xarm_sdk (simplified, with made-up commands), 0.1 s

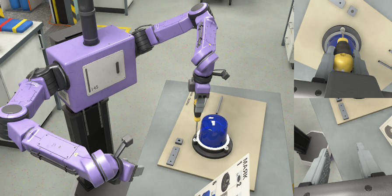R 560 -200 1082, -24 67 -71, 94 34 0, 50. L 492 176 1080, -2 -3 -100, -77 64 0, 32. Base. Camera 1110 -573 1864, -62 50 -61, 64 76 -3
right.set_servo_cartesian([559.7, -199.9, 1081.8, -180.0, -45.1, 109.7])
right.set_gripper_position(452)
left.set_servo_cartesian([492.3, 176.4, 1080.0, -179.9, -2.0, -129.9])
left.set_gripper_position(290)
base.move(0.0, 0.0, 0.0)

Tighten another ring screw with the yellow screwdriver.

right.set_servo_cartesian([560.7, -199.9, 1081.3, -179.9, -45.1, 109.6])
left.set_servo_cartesian([494.6, 176.5, 1074.8, -179.5, -2.2, -168.4])
left.set_gripper_position(0)
